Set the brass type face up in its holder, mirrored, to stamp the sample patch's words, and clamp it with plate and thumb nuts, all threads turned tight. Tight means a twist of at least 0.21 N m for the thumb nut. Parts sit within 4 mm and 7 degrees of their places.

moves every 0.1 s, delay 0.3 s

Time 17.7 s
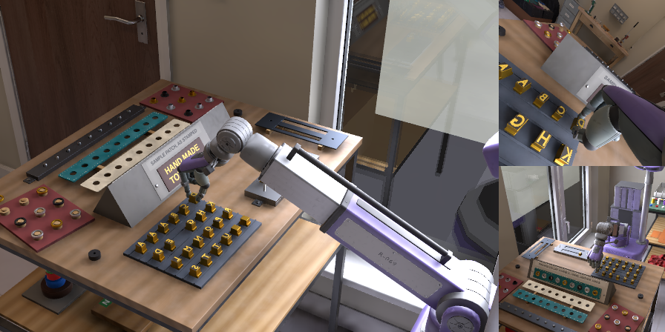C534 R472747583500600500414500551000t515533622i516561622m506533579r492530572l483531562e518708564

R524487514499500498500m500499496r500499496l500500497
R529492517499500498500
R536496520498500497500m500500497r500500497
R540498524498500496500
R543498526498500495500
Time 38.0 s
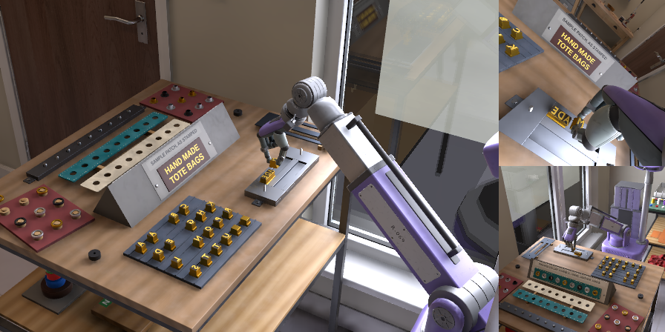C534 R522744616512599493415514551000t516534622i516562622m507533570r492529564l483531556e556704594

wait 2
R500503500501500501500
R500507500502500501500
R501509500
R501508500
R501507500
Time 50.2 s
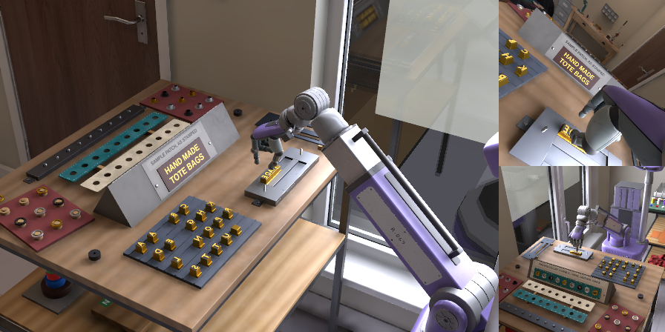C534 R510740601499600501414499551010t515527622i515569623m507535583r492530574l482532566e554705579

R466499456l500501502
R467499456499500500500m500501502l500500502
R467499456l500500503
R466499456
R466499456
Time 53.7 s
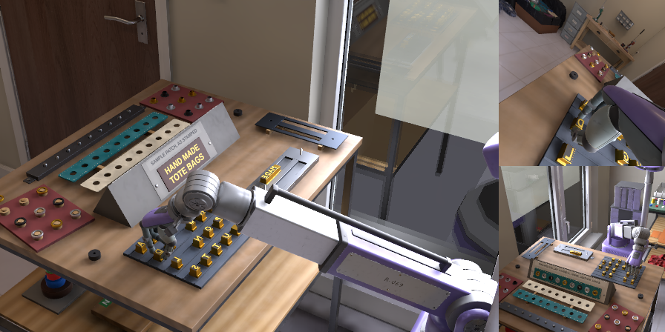C534 R455751531500600500414500551004t515532622i515565623m506536586r492532578l482532570e504712521

Rt500501499i500501500
Rt500506497i500496499m500499498r500499498l501500499
Rt501510496i501490498m500498496r500499496l501499496
Rt501511496i502488498m500498496l502499496
Rm500498496r500499496l502499496
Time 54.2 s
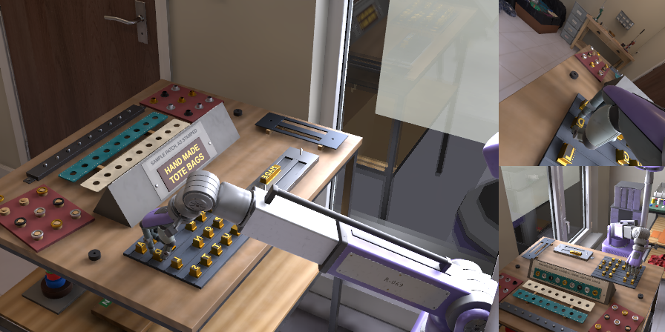C534 R455751531500600500414500551001t515535622i515566623m506536586r492531578l482532570e504712521

Rt502511496i502488497m501498496r500499496l502500496
Rt501513496i501488497m501499496r500499496l501499496
Rm500499496r500499496l501499496
Rm500499496r500499496l500499496
Rt502513495m500499496r500499496
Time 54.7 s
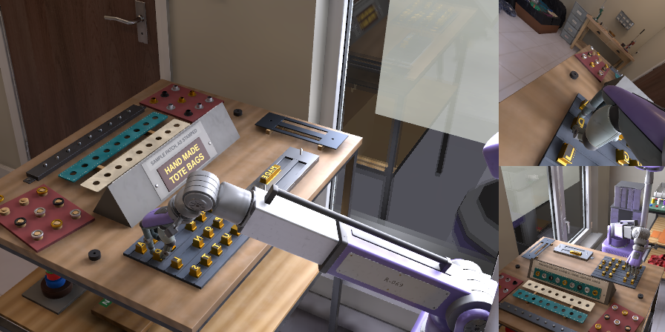C534 R455751531500600500414500551000t515536621i516564622m507533580r492530573l484531564e504712521

R501498500m500499496r500499496
R501493500m500499496r500499496l500501499
R502486502
R505477507m500500497r500500497l500501499
R510472513
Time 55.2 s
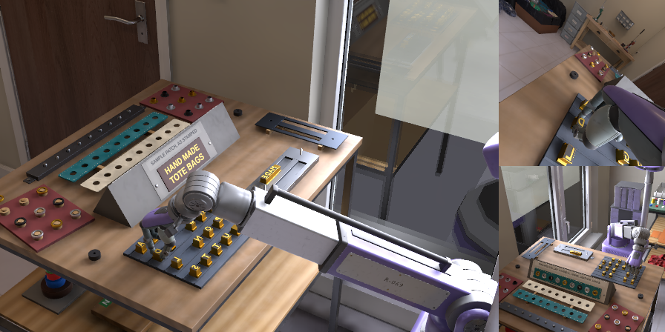C534 R455750531500600500414500551000t515536621i515564622m507532574r492528568l483530559e504711521

R518475523
R525484532500500499500
R530491539499500498500i502487497m500500499r500501498
R532496542499500498500
R533499544499500498500
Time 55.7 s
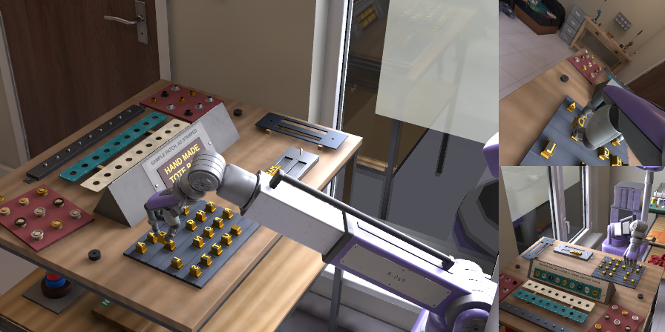C534 R462739541500600500414500551000t515536621i515564622m507532571r492528565l483531557e510701528

R532500543499500498500
R533499544499500498500
R533499544499500497500
R533499544499500497500
R533499543499500498500
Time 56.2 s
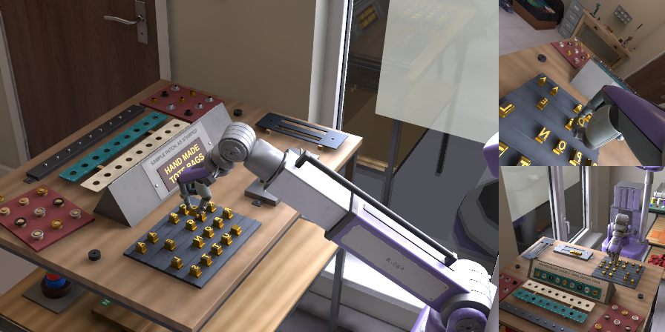C534 R478738561503600497414504551000t515536621i516564622m507532570r492529564l483531557e524701548

R533499543499500498500
R533499543499500497500
R533499543
R533499544500501498500
R533500543499501497500
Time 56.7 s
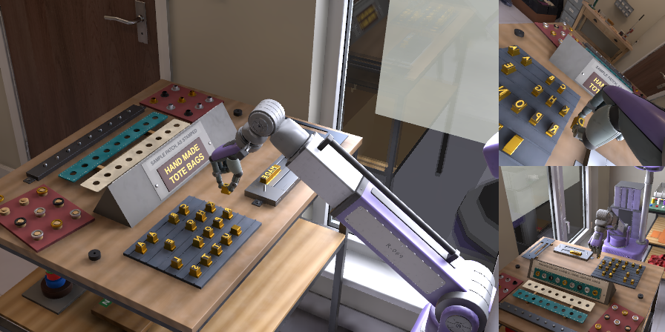C534 R497738586508600494414510550000t515536621i516564622m507532570r492529564l483531557e538700568

R533500544
R532499543500500498500
R532500542
R530504539500500499500
R526508533
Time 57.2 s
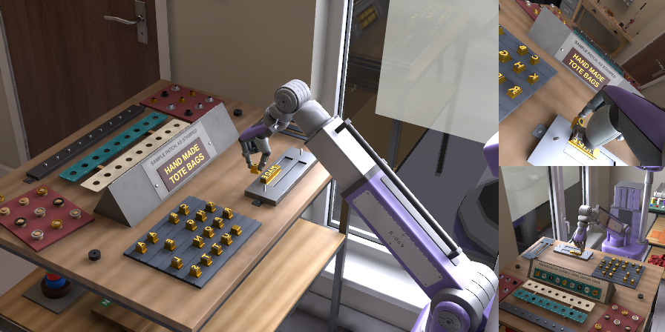C534 R513738606510599493415513551000t515536621i516564622m507532570r492529564l483531557e551700588

R516510521
R508510510
R503506503
R501502500
hold
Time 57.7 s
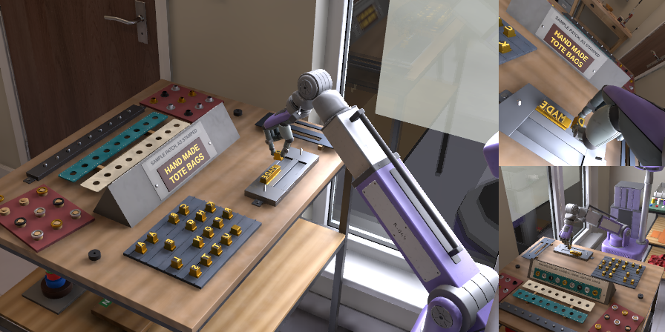C534 R526742623512599492415514551000t515536621i516564622m507532570r492529564l483531557e560703600

hold
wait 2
R500499499
hold
hold
R500500500
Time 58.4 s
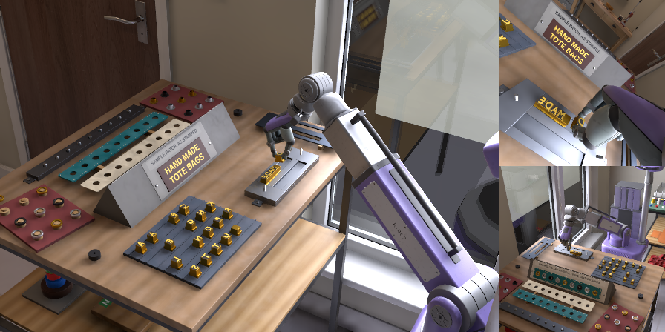C534 R526743623512599493415514551000t515536621i516564622m507532570r492529564l483531557e560704600

hold
hold
R501502500501500501500
R502506499502500502500
R502508499
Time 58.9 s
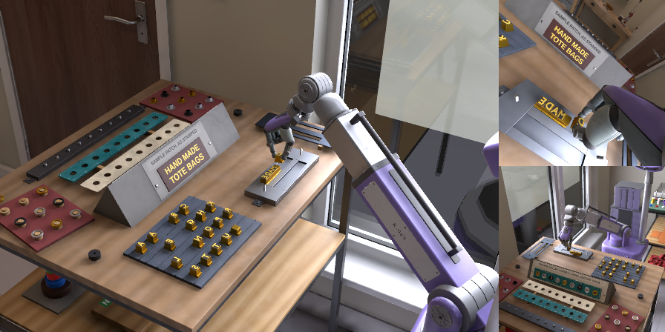C534 R526744623512599493415514551000t515536621i516564622m507532570r492529564l483531557e559704600

R501509500
R500508500
R500506499
R499503500
R499501500
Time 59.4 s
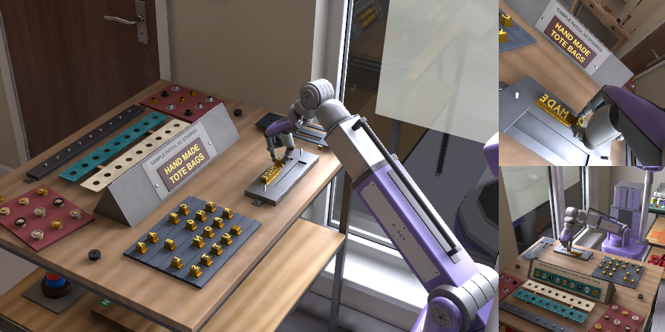C534 R526748623510599494415512551000t515536621i516564622m507532570r492529564l483531557e561708598

R500501499502501503500
R501502498504501507500
R503503498505500508500
R503503498504500508500
R502502499503500505500
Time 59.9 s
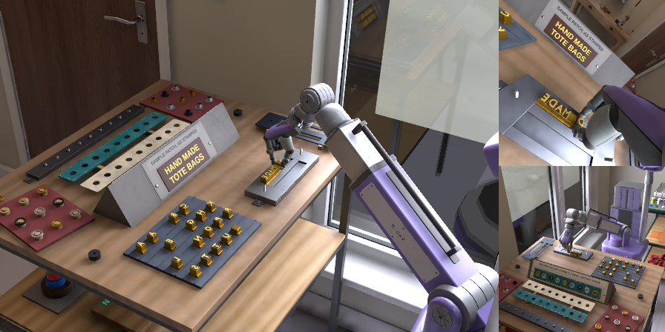C534 R526750622504600498415504552000t515536621i516564622m507532570r492529564l483531557e563711596

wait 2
Rt501509497i501490498
Rt500503499i500497499
Rt500499500i500501500r500500499
R500500500r500500499
R500495500t500499500r499500500
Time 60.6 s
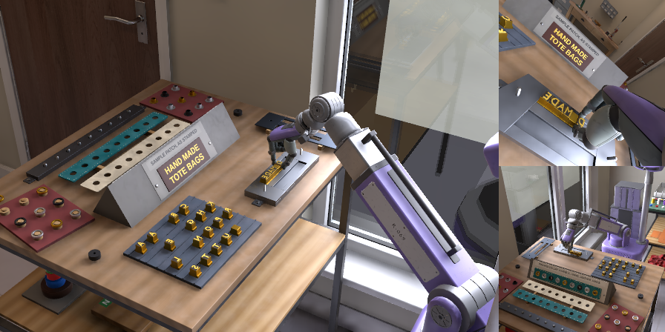C534 R526750622498600502415498552000t515536621i515565623m507532570r492529564l483531557e567714594

R500488499t500499500i500501500r499500500
R496480493t500497500i500503500r500500499
R491476485t500496500m500500502r500500501l500500502
R485480474t500494500m500501507r500501507l500500506
R480487465t500495500r500501506l500500505
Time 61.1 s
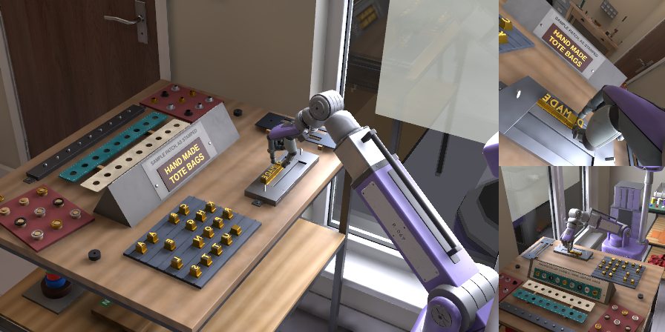C534 R526747621498600502415498552000t515534621i515566623m507532570r492529565l483531557e566710593

R475494459499500500500m499503511l500501508
R473498456i499499500m499502507r499501503
R472499454499499500500i500499500m500502505r499501503
R472499454m500501503r499501503
R472499454m500501503r500501503l500501502
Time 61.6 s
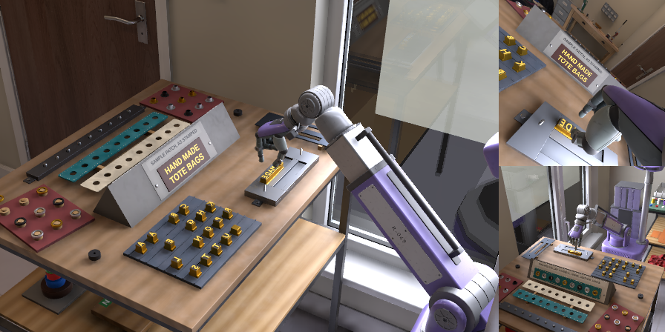C534 R514740602499600501415498552009t515528621i515569623m506534582r492530572l482531565e556705578

R472499454499500500500m500501503r500501503l500501502
R472499454l500501502
R472499454r500500502l500500503
R472500454499499500500r500500501
R473500454m500500501
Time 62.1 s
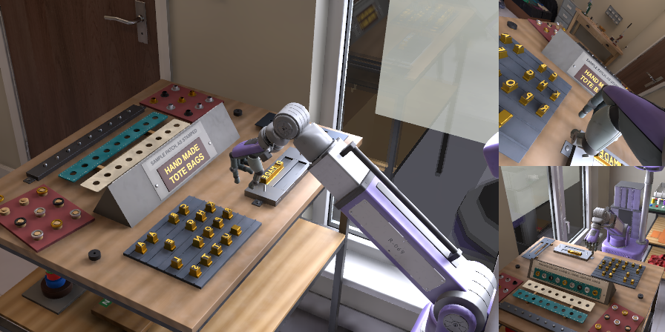C534 R498739577499600501414499552009t515527621i515568623m507536586r491532577l482532568e543704558

R473500454499500500500
R473501455499500500500
R475505460
R480510468
R489513480
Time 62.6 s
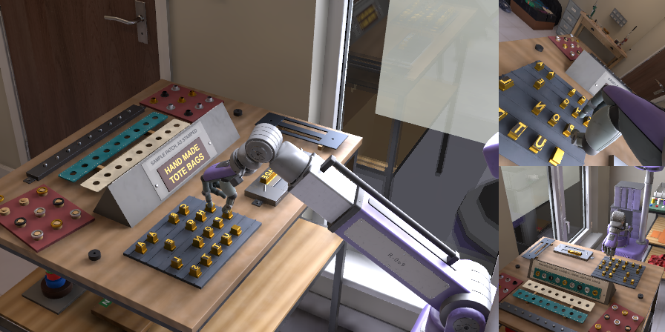C534 R484740555500600500414500552009t515527621i515568623m507536587r491532578l482532570e529704538

R496512491
hold
R501502501
hold
R501499501
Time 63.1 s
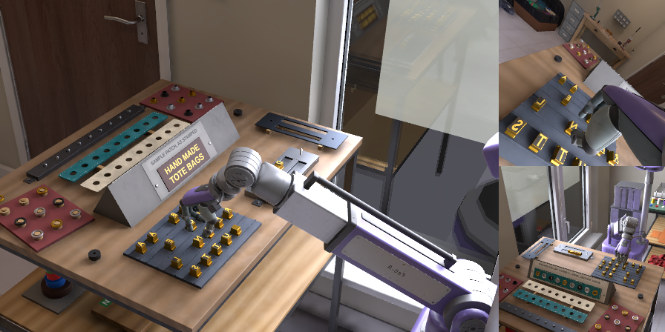C534 R476745543500600500414500551009t515527621i515568623m507536587r491532578l482532570e523708530

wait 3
R501499502
hold
R501499501
hold
hold
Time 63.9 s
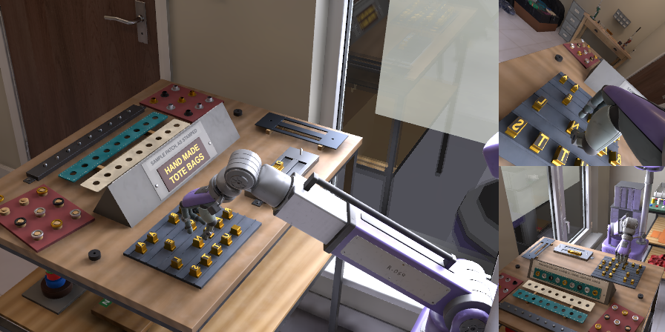C534 R476745543500600500414500551009t515527621i515568623m507536587r491532578l482532570e524708531

R501504500
R502509500i499502500
R502512501t501504500i500499500
R501511501
Ri500498500
Rt500503501i500498500
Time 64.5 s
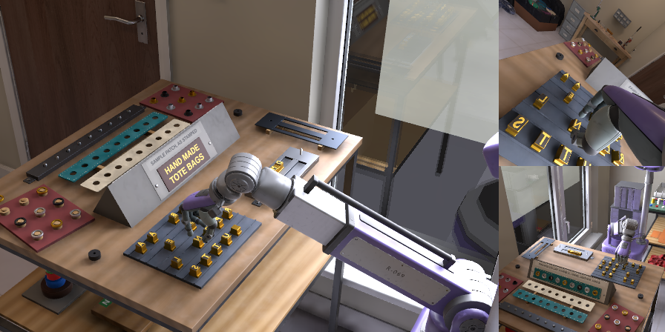C534 R477749543500600500414500551009t515528621i515569623m507536587r491532578l482532570e524711530

R501499501
Rt499503500i500498500
Rt499505500i500497500
hold
Rt501500500i500499500
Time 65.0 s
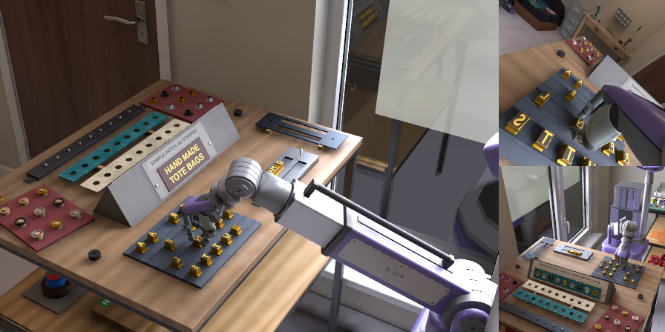C534 R476751543500600500414500551002t515533622i515566623m507536587r491532578l482532570e524713530

Rt501504498i501494499m500500499r500499498l501500499
Rt502510496i502489498m500498496r500499496l501499497
R501493501t501513495i502487497l502499496
R502485502m500498496r500499496l502499496
R505477507t502514495i502486497m500498496r500499496l502500496
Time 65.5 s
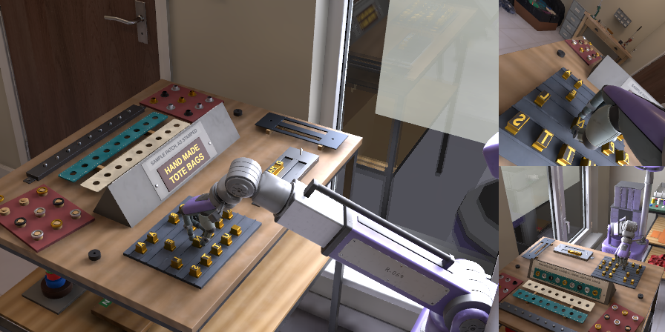C534 R476750543500600500414500551000t515535622i516564622m507535585r492531576l482531568e524713530

R509472514t502514495m500498496r500499496l501499496
R515475525500500499500m500499496r500499496l501499496
R521483535m500499496r500499496l501499496
R526492542499500498500m500499496r500499496
R529497547498500498500m500499496r500499496
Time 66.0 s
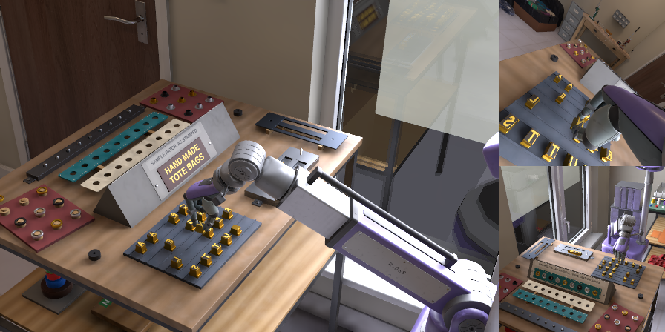C534 R481739551501600500414501551000t515535622i516563622m507532578r492529571l484530561e526703535

R530499549498500497500i501488497m500500496r500499496l500501499
R530499549499500497500
R529499549499500497500
R529499549499500497500m500500497r500500497l500501499
R529499548499501497500
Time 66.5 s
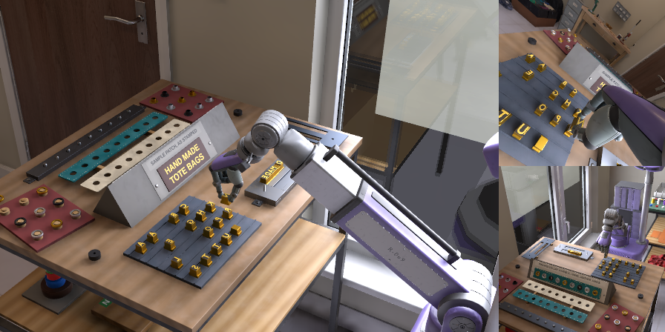C534 R497738576505600496414506551000t515535622i516563622m507532573r492528567l484530558e538701557

R530499548499501498500
R530500549499500497500
R530500549499500497500
R529499548499500497500m500501499r500501498
R529500548
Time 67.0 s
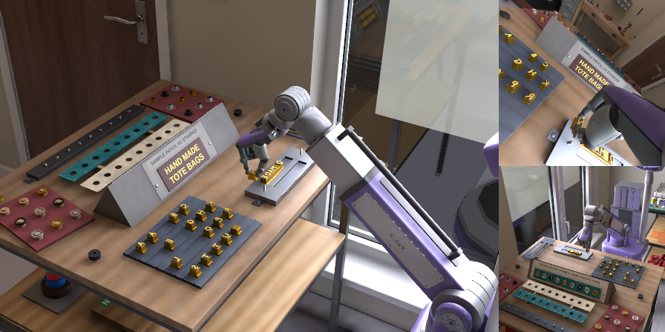C534 R511738599509599494415511551000t515535622i516563622m507532570r492528565l483531556e549700579

R527504545
R524507539
R516510526
R508511512
R503508504
